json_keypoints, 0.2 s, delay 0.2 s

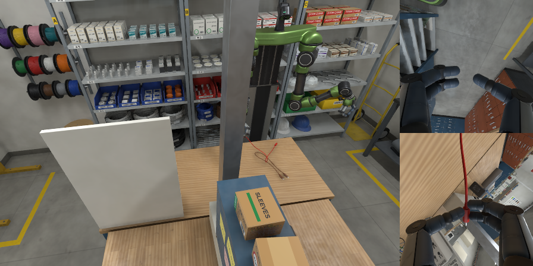R 506 -339 228, 85 8 -52, 30 73 61, 4, tips 0 -11 127, 12 10 130, -12 10 130. L 304 521 152, 22 4 -97, -17 98 0, 22, tips 0 20 130, 12 -19 131, -12 -19 130. Base. Camera 1510 -716 1113, -78 8 -63, 13 99 -3
{"right": {"points": [404.2, -349.1, 291.0, 502.3, -348.2, 220.9, 509.8, -330.3, 235.8], "thumb": [0.0, -11.3, 127.3], "index": [11.5, 10.0, 130.1], "middle": [-11.5, 10.4, 130.5]}, "left": {"points": [277.3, 516.4, 268.7, 300.2, 541.6, 151.7, 307.4, 500.7, 151.7], "thumb": [0.0, 19.7, 129.6], "index": [11.5, -18.8, 130.8], "middle": [-11.5, -19.1, 130.3]}, "base": [0.0, 0.0, 0.000]}

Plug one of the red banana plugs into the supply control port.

{"right": {"points": [465.7, -428.3, 353.2, 527.3, -432.7, 249.8, 530.6, -413.2, 252.8], "thumb": [0.0, -1.6, 121.2], "index": [11.5, 2.5, 126.2], "middle": [-11.5, 0.7, 125.0]}, "left": {"points": [277.4, 516.1, 268.8, 300.3, 541.3, 151.9, 307.5, 500.3, 151.9], "thumb": [0.0, 19.5, 129.5], "index": [11.5, -19.5, 130.3], "middle": [-11.5, -19.8, 130.2]}, "base": [-0.1, 0.0, 0.000]}
